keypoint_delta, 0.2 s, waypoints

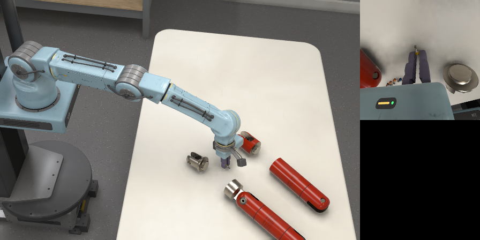R 239 1303 983, 12 99 -12, -70 0 -71, 8. Base. Camera 1317, 5 74 67, 100 -6 0

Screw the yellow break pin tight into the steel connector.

R498490499500499493506499499
